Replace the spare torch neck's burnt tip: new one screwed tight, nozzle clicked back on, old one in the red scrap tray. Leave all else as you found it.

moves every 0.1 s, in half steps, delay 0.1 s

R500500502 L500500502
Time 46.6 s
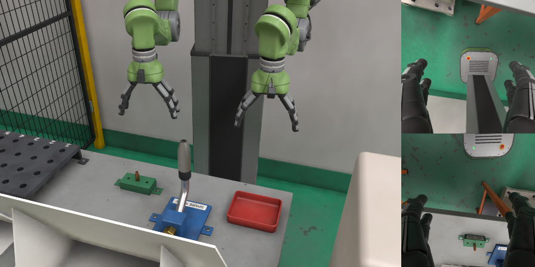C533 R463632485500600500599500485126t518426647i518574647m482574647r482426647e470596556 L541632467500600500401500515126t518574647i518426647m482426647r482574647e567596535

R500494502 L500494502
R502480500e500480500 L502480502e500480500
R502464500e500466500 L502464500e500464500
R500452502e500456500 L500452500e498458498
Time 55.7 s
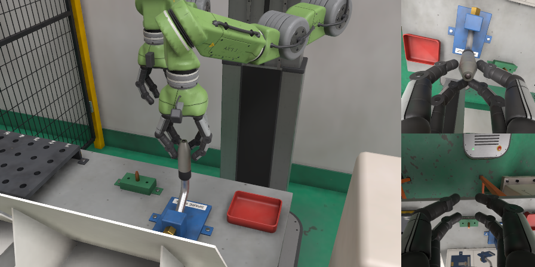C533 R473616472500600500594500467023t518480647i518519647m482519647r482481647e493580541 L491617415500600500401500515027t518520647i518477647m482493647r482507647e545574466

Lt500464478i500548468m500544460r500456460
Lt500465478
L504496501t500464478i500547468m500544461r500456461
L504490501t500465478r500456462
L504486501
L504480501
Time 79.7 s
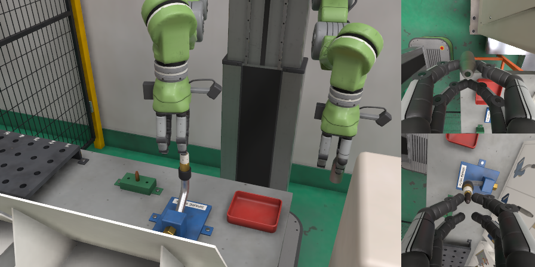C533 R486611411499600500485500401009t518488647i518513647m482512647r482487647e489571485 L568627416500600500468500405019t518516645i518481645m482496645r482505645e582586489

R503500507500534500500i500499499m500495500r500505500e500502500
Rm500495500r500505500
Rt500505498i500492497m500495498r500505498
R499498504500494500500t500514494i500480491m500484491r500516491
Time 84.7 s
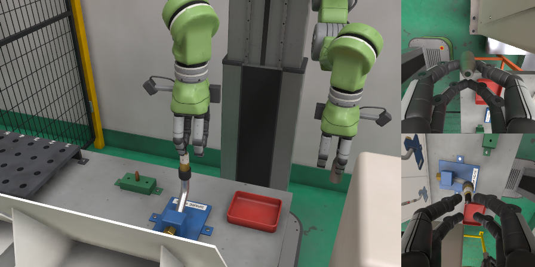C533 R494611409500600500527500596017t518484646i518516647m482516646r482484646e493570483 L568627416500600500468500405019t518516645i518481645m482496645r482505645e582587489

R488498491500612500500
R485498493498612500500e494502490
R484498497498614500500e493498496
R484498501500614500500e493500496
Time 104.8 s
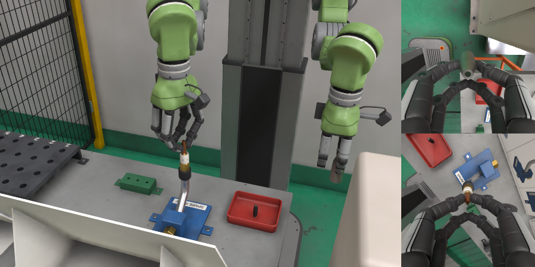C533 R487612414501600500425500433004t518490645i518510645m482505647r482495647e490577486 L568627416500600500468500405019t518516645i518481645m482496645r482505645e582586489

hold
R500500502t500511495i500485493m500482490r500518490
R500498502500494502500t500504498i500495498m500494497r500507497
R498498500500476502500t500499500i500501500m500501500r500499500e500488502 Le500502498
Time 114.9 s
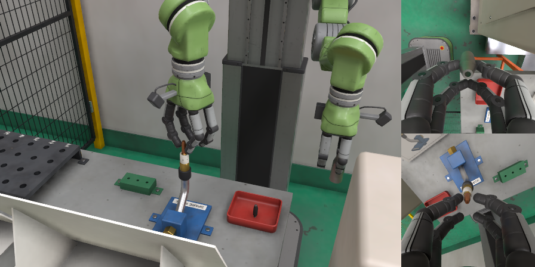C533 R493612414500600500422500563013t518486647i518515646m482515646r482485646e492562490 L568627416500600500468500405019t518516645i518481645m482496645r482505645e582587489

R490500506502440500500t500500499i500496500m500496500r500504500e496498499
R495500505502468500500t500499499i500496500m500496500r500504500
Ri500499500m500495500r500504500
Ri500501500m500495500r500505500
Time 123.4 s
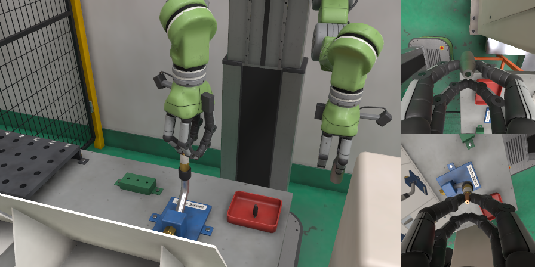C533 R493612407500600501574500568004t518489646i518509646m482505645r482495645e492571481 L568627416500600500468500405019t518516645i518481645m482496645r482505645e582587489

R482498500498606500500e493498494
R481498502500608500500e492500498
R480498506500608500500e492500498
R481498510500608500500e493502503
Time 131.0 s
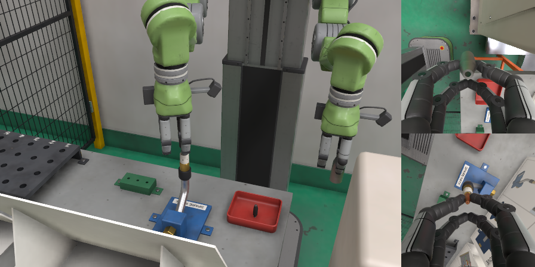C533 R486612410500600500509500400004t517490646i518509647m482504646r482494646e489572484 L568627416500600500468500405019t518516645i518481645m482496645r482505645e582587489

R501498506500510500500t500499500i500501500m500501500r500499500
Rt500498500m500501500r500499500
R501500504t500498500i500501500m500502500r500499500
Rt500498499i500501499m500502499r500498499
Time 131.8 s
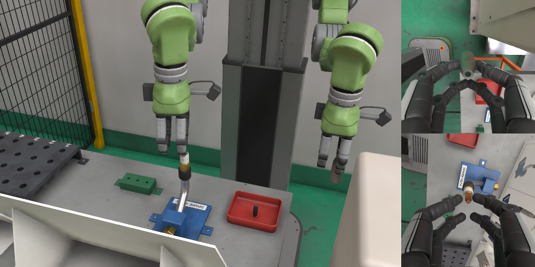C533 R485612411500600500494500400017t517484646i518516646m482512646r482487646e489572485 L568627416500600500468500405019t518516645i518481645m482496645r482505645e582587489

R500498502t501504499i500493498m500494498r500506499
R500496500t500501500i500499500m500498500r500500501
Rt500504501i500497501m500496501r500503501
Rt500503501i500498501m500497501r500503501
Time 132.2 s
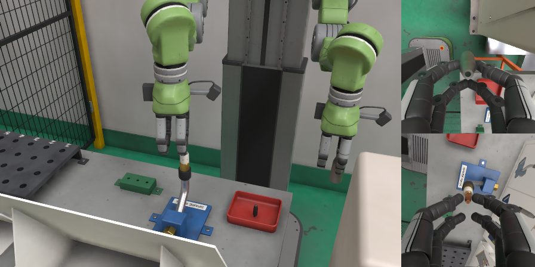C533 R485612410500600500494500400012t519486646i518513645m482512646r482487646e489572484 L568627416500600500468500405019t518516645i518481645m482496645r482505645e582587489

Rt500504500i500496500m500496500r500505500
Rt500500499i500495500m500495500r500505500
Ri500495500m500495500r500505500
Ri500501500r500505500
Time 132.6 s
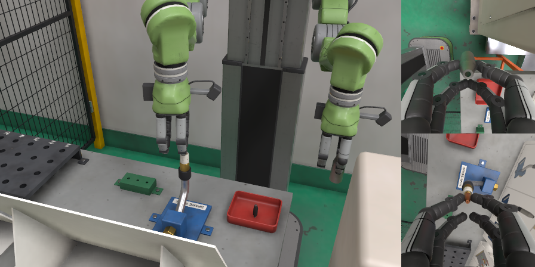C533 R486612410500600500494500400008t518488647i518512647m482509647r482491647e489572484 L568627416500600500468500405019t518516645i518481645m482496645r482505645e582587489

Rt500515494i500481490m500482490r500519490
R501500504t500528485i500464476m500465475r500535475
Rt500535477i500454463m500456461r500543461
R499498504500502500500
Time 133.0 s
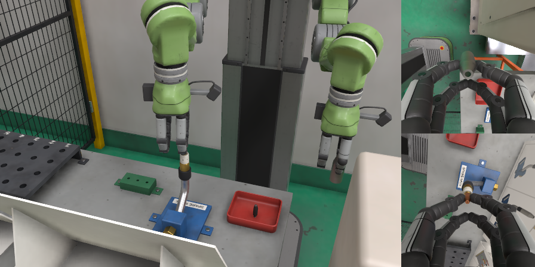C533 R486612410500600500494500400004t518490646i518510646m482505646r482495646e489572484 L568627416500600500468500405019t518516645i518481645m482496645r482505645e582587489

R499498504500512500500i500454463r500542463
R501498506498522500500
R501498506498532500500
R500498508500538500500
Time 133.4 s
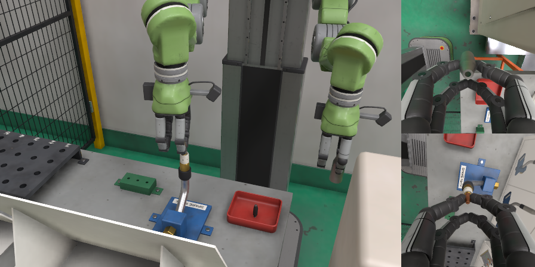C533 R486612411500600500486500401003t518491645i518509646m482505645r482496645e489573485 L568627416500600500468500405019t518516645i518481645m482496645r482505645e582587489

R502496509500542500500
R504498509500546500500
R504498509500546500500t501530481i500457468m500460468r500539469
R502498509500544500500t502533478i500454463m500457463r500542464
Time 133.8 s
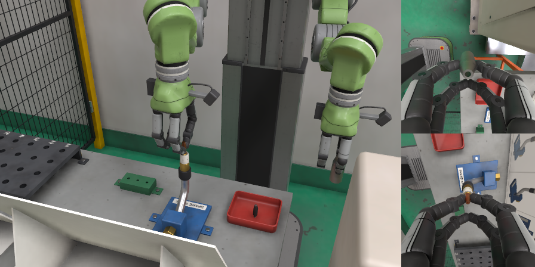C533 R486612412500600500456500410003t517491645i518509646m482505645r482496645e489575485 L568627416500600500468500405019t518516645i518481645m482496645r482505645e582587489

R503498507500538500500
R503498507500530500500
R503498505500518498500i499455463
hold
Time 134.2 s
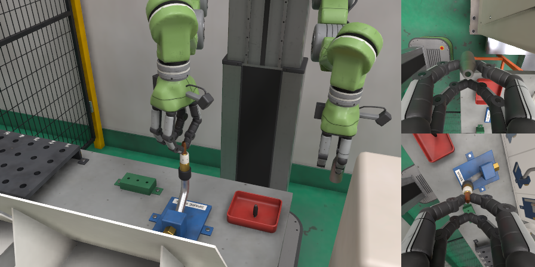C533 R486612414499600500432499426002t517491645i518509646m482505645r482496645e490577486 L568627416500600500468500405019t518516645i518481645m482496645r482505645e582587489

hold
hold
Rt500525485i499464475m500465474r500534475
Rt500509496i500486494m500486494r500513494 L500498500
Rt500499500i500500501m500500501r500500501 L489492496500506500500
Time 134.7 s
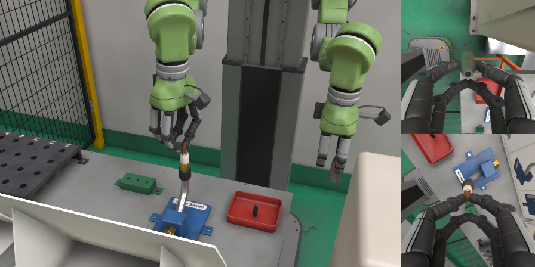C533 R486612414500600500430500429002t518491645i518508645m482505645r482496645e490577486 L568627416500600500468500405019t518516645i518481645m482496645r482505645e582587489

R504496499t500499500i500501500m500501500r500499500 L472482490500516502500
R504484501t500499499i500501499m500501499r500499499 L450470487500526502500
R500472502t500499499i500501499m500501499r500499499 L432458485498536500500
R490464510t501495499i500504499m500506499r500494499 L420450491498544500500
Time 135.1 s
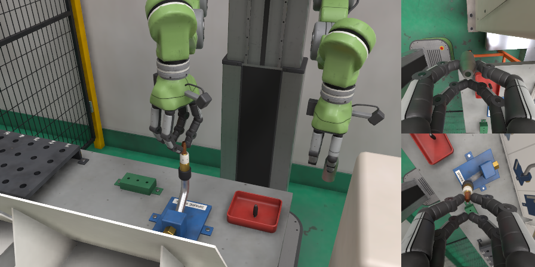C533 R487611414500600500430500429008t518488646i518512647m482507646r482493646e490575486 L561624414499600500457500410019t518516645i518481645m482496645r482505645e580584485

R473464519t501488501i500511500m500514500r500486500 L411444497500548502500
R454476531t500485501i500515501m500519501r500482501 L406440498500550502500
R436494541500500500500t500490501i500512501r500485501 L403440493498552502500
R420506550 L402442489498552502500
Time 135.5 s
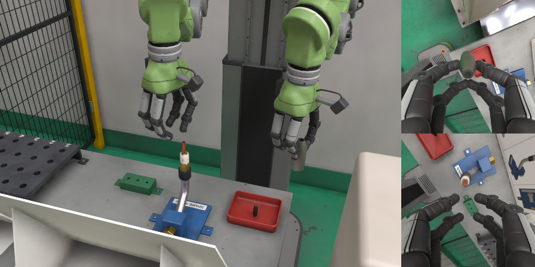C533 R481604417500600500430500428028t519477646i518520646m482519646r482481646e487570489 L542612411500600500428500431019t518516645i518481645m482496645r482505645e573575478

R410512554 L403442487500550502500
R408512556 L403450493500550502500
R408512556i500501500 L403460502497552503500
R410512558 L408470511497550503500
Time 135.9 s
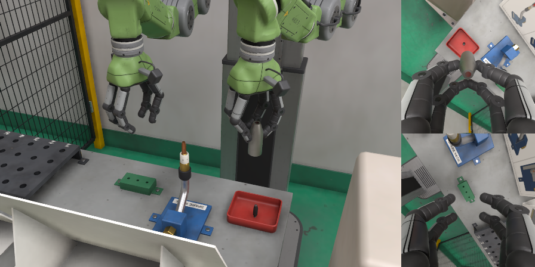C533 R462606428501600499430500428039t518472646i518527647m482527647r482473646e481572498 L520601409500600500407500464019t518516646i518482645m482496645r482505645e562563469

R412512557 L413478516497550503500
R424510549 L422488522498544502500
R436508539 L429494524498538502500
R455506529 L445498519499528504500
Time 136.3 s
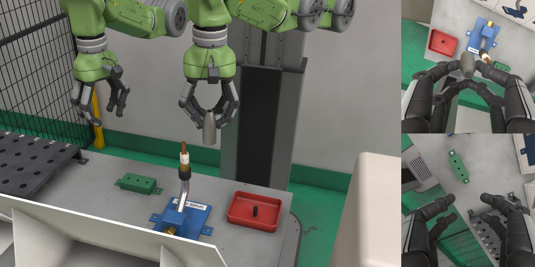C533 R443609439501600499430500428039t518472646i518528647m482527647r482472646e476573504 L501596412499600500400499500019t518516646i518482645m482496645r482505645e551557466

R473502519 L464500513499518504500
R490500510 L486500507
hold
hold
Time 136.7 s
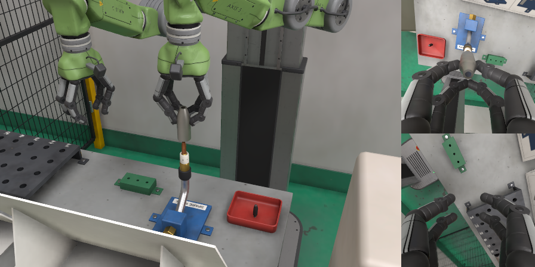C533 R435610443501600500430500428039t518472646i518528647m482527647r482472646e473574505 L491596415498600499401498515019t518516646i518482645m482496645r482505645e546557466

hold
R502498502
hold
hold
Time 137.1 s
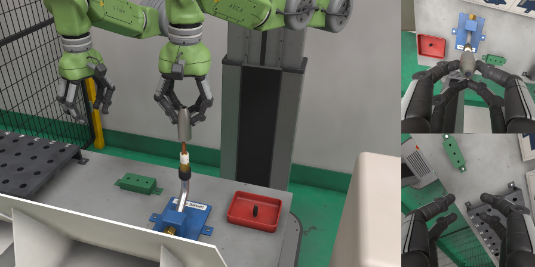C533 R435610444500600500430500428039t518472646i518528647m482527647r482472646e473574505 L491596415497600499401498515019t518516646i518482645m482496645r482505645e546557466

R504498501 L504498499
hold
hold
hold
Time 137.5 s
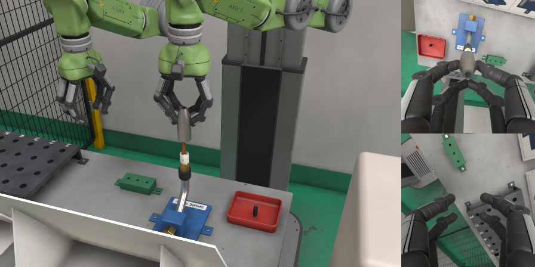C533 R435610443500600500430500428039t518472646i518528647m482527647r482472646e473574505 L491596414497600499401498515019t518516646i518482645m482496645r482505645e547557466

hold
L501510504
L501522504
L501528504
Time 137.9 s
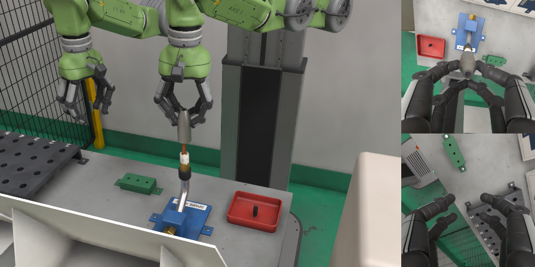C533 R435610443500600500430500428039t518472646i518528647m482527647r482472646e473574505 L491598415497600499401498515019t518516646i518482645m482496645r482505645e547558466

L502530502
L502532502500502500500
L502532502
L502532502
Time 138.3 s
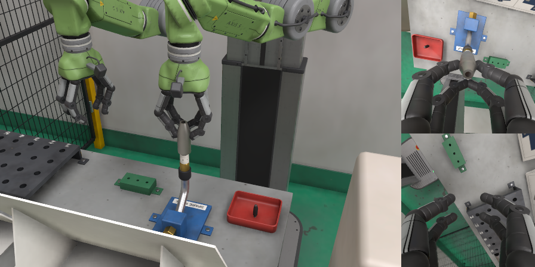C533 R435610443500600500430500428039t518472646i518528647m482527647r482472646e473574505 L491605415498600500401498516019t518516646i518482645m482496645r482505645e547562466

L504532501
L504526501
L503520503
L503514503i501547465
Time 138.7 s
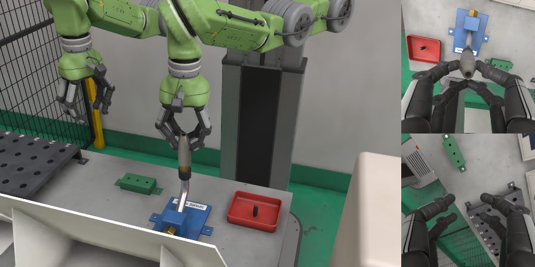C533 R435610443500600500430500428039t518472646i518528647m482527647r482472646e473574505 L491612415498600499401498516019t518516646i518482645m482496645r482505645e547567467

L503512503
L504514501
L504516501
L504516501
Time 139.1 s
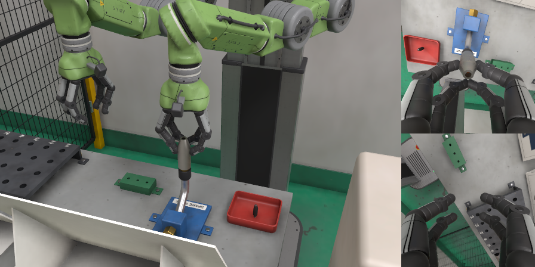C533 R435610444500600500430500428039t518472646i518528647m482527647r482472646e473574505 L491614415497600499401498516019t518516646i518482645m482496645r482505645e547569467

L503518503
L503522503i501547467
L505524503
L505522503
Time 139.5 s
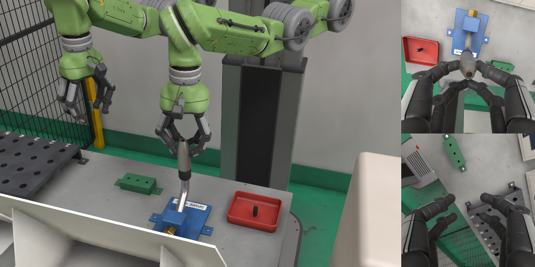C533 R435610444500600500430500428039t518472646i518528647m482527647r482472646e473574505 L491616415497600498401497516019t518516646i518482644m482496645r482505645e547570467

hold
L503512503
L503506503
L503502503
L503498503
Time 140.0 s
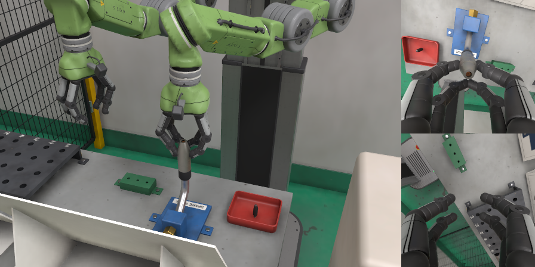C533 R435610444500600500430500428039t518472646i518528647m482527647r482472646e473574505 L491616415497600498401497516019t518517646i518482644m482496645r482505645e547570467

L503494503
R503498503 L503492503
hold
hold
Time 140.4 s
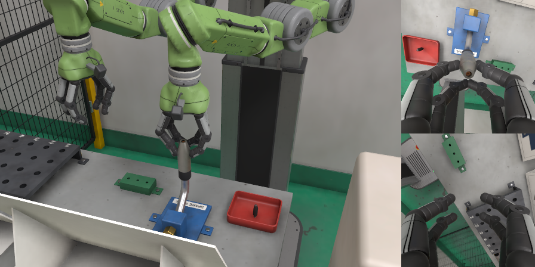C533 R435610443500600500430500428039t518472646i518528647m482527647r482472646e473574505 L491615415498600499401498516019t519517646i518482645m482496645r482505645e547569467

L503496503t500473486i501538477m500536473r500464473
L503498503t500490496i500515495m500514493r500486493
Lt500501500i500500501m500500501r500500501
Lt500501500i500499500m500499500r500501500
Lt500501499i500499499m500499499r500501499
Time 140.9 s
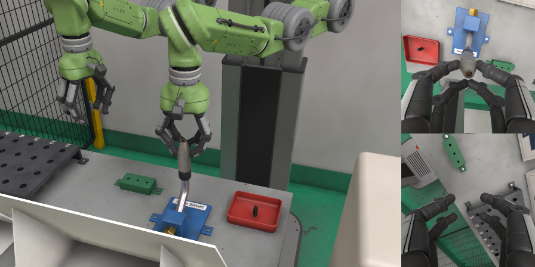C533 R435610443500600500430500428039t518472646i518528647m482527647r482472646e474574505 L491615415498600499401498516022t519518646i518481646m482494646r482506646e547569467

Lt500501500i500499500m500499499r500501499
L502486500t500505500i500495500m500494500r500506500
L504472501t500512501i500486501m500482501r500518501
L503458503t500516500i500482501m500475501r500524501
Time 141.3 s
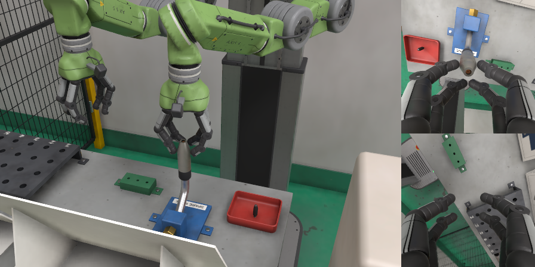C533 R435610443500600500430500428039t518472646i518528647m482527647r482472646e473574505 L491613415498600499401498516030t519523646i518477646m482490646r482511646e547568467

L505448503t500517500i500481501m500474501r500525501
L515446499t500517500i500481500m500477500r500523500
L529456496t500513500i500485500m500483500r500517500
L555476493500496500500t500507500i500492500r500511500
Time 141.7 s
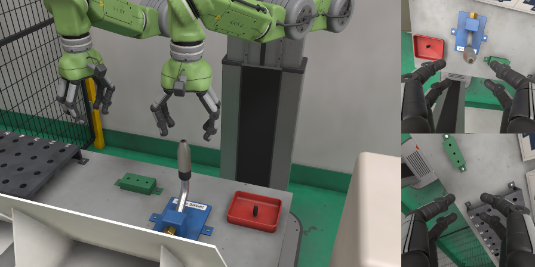C533 R435610443500600500430500428039t518472646i518528647m482527647r482472646e473574505 L493603414497600499401497516075t519545647i518454647m482460647r482540647e547563467

L576494490500494500500t500501500i500499500
L591506487500490500500i500503500
L599510487500486498500i500504500
L599510487500484498500
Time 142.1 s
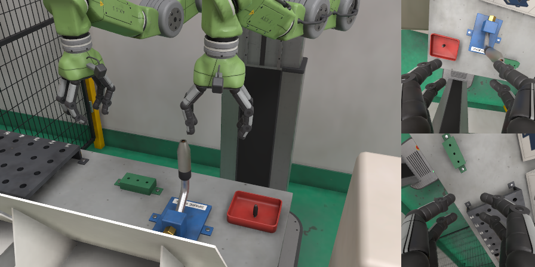C533 R435610443500600500430500428039t518472646i518528647m482527647r482472646e473574505 L509602412497600498401497510082t519548647i518451647m482453647r482547647e557563469

L595512488500482498500e543520509
L584512490502482498500e534524505
L572508489502484498500
L553504491500490498500
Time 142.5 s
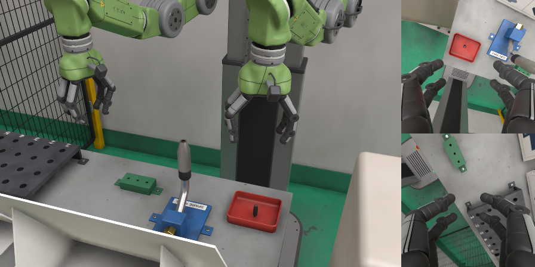C533 R435610444500600500430500428039t518472646i518528647m482527647r482472646e473574505 L529604409497600499400497497079t519548647i518452647m482453647r482547647e567567473

L535504497500494498500
L518502500
hold
hold
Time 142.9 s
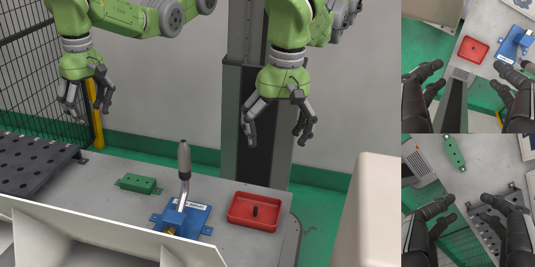C533 R435610443500600500430500428039t518472646i518528647m482527647r482472646e473574505 L535605408497600499400497493079t519548647i518452647m482453647r482547647e570568474

hold
hold
hold
hold
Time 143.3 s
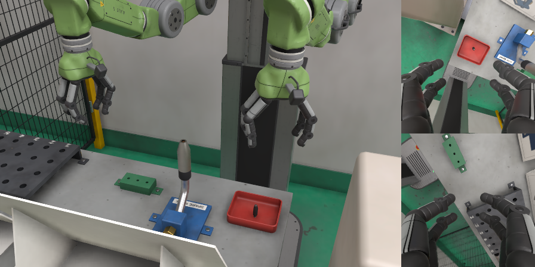C533 R435610443500600500430500428039t518472646i518528647m482527647r482472646e473574505 L535605408498600499400498493079t519548647i518452647m482453647r482547647e570568474

hold
hold
hold
hold
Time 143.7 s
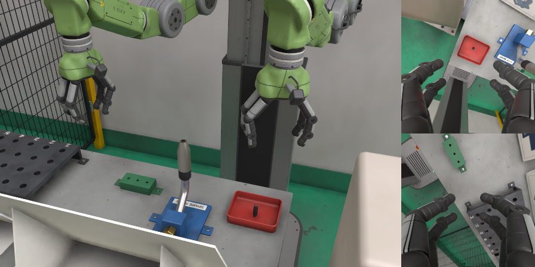C533 R435610443500600500430500428039t518472646i518528647m482527647r482472646e473574505 L535605408498600499400498493079t519548647i518452647m482453647r482547647e570568474

done
